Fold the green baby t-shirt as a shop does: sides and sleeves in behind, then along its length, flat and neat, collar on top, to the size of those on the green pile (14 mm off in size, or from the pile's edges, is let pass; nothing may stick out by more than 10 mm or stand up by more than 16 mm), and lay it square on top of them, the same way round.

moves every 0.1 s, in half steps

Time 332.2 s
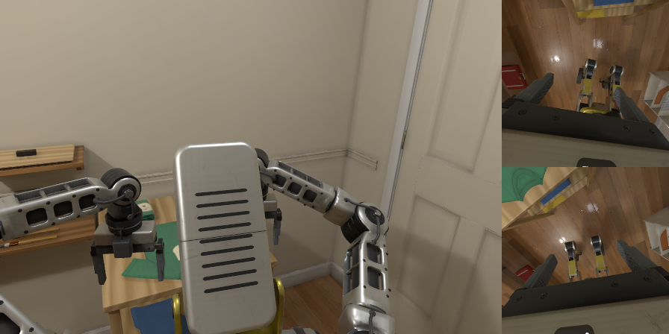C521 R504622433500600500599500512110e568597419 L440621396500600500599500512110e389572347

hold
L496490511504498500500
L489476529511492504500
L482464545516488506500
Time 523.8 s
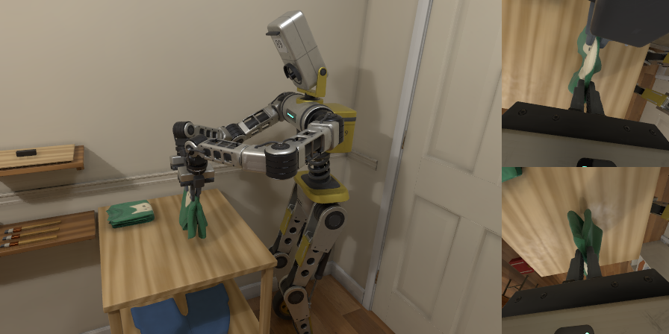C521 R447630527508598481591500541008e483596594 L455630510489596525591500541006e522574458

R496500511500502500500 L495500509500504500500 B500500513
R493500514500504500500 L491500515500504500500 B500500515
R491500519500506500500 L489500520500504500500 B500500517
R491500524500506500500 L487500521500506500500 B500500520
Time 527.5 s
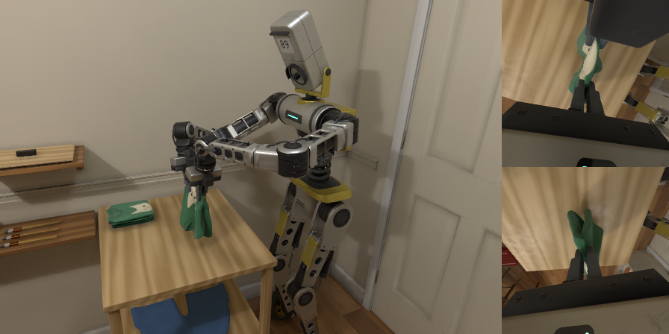C521 R449630527512598483582500557008e470601598 L459630512484596523582500557006e531574462

R513502494500470500500e492484497 L527500508502470499500
R513500494499468498500 L527500508502468499500
R515500494499468498500 L527502508499468498500
R515500494500468500500 L528502510499468498500
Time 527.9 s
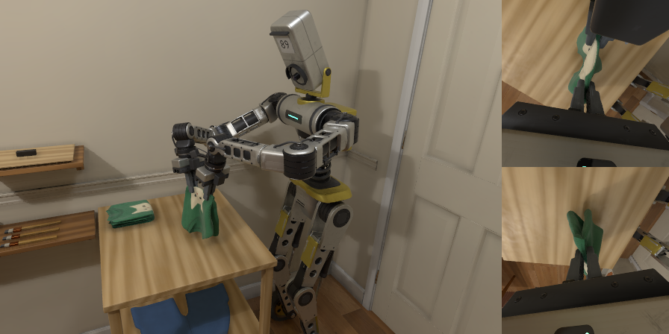C521 R452630525516598486565500576008e469598597 L466630513479596518565500576006e534574459

R514500492500466500500 L528500510500466500500
R516502491500466500500e495482489 L526500510500466500500
R518502490500468500500e492478492 L526502509500468500500
R515500494500470500500 L524502509500468500500
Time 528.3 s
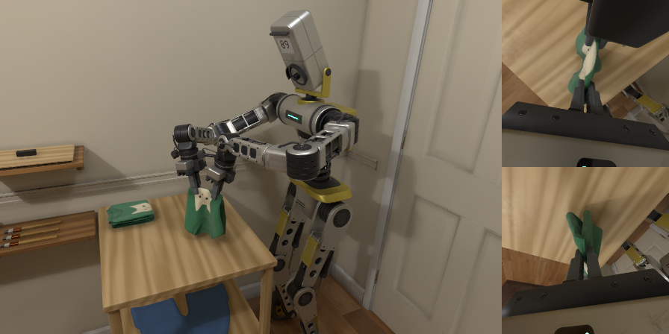C521 R455631524519598491543500590008e468595594 L472630515475596512544500590006e536574458

R514500492500472500500 L522500510502470499500
R514500492500474500500 L519500509502474499500
R514502492500476500500 L517502508500476500500
R513502494500476500500 L517502508499476498500
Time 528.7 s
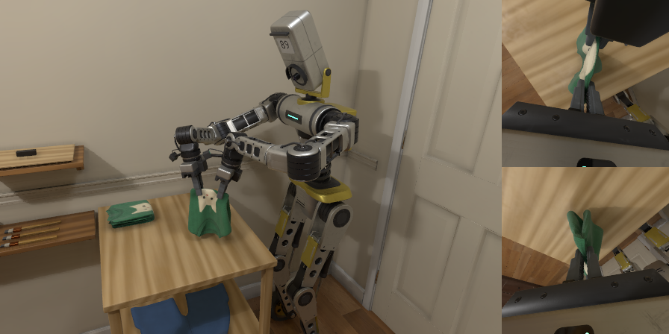C521 R458631522520598494526500596008e469593591 L476630517473596508526500596006e536574457

R513502494500476500500 L517502508500474500500e493496505
R514500492500474500500 L517502508500474500500
R516502491500474500500 L517502508500474500500
R516504491500474500500 L517504510500474500500
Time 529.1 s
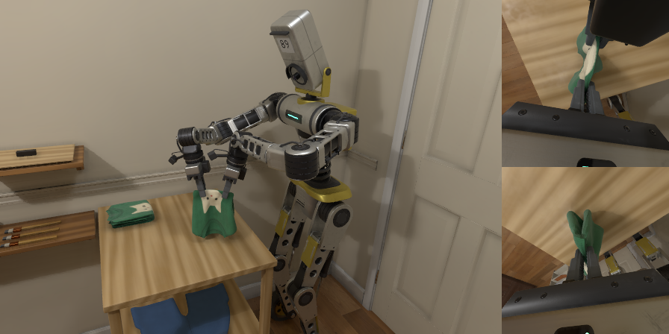C521 R462631520521598499505500600008e470592588 L480631519472596502505500600006e535574458

R516504491500474500500 L515504509500472500500
R516502491500474500500 L515504509500472500500
R517502493500474500500 L514504507500474500500
R517504493500474500500 L512504508499476498500
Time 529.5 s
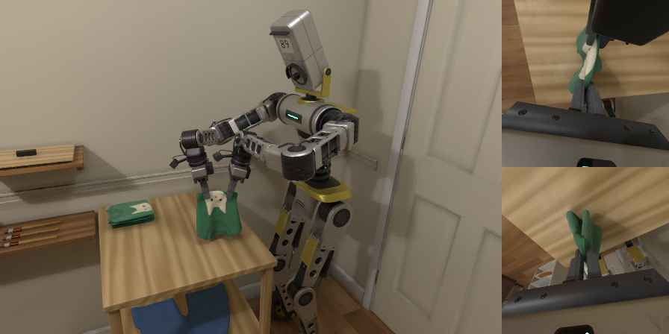C521 R465632518521598503485500599008e472591585 L483632521473596496484500599006e533576460

R514504492500476500500 L512502508500476500500
R514502492500480500500e500488491 L510502509500478500500
R515502494500482500500e498484494 L509502507500480500500e490500507
R511502495500482500500e499488494 L509502505500482500500e492498506
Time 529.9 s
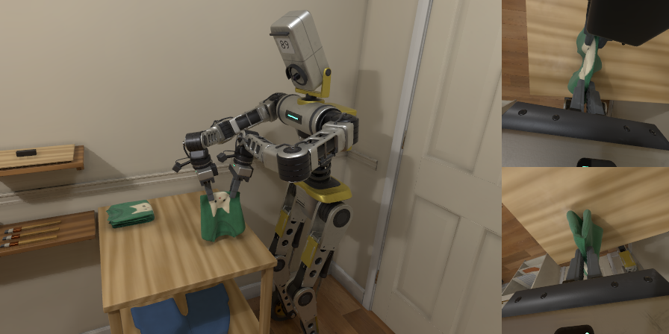C521 R468633517520598507469500595008e472589583 L486633523474596491468500595006e531577462

R509502496500486500500e501492493 L508502503500486500500
R509502496500488500500 L506502504500488500500
R506502498500492500500 L503502503500492500500
R504500498500496500500 L501502502500496500500
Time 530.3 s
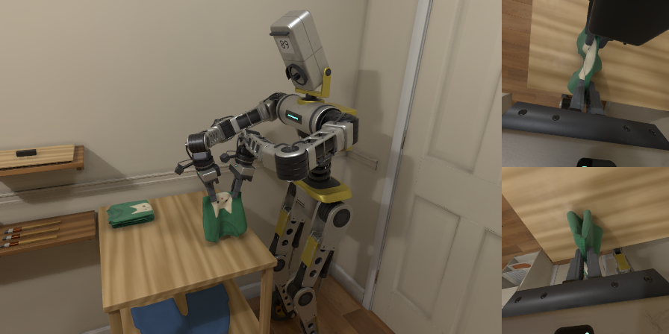C521 R470633516519598509460500592008e473588582 L487633523475596489460500592006e530577463

R502500499
L500500500500498500500
hold
hold
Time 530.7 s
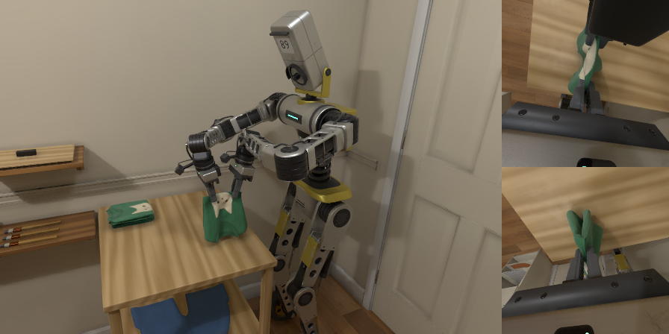C521 R470633516519598509459500591008e473588581 L487633523475596489459500591006e529577463

hold
hold
hold
hold
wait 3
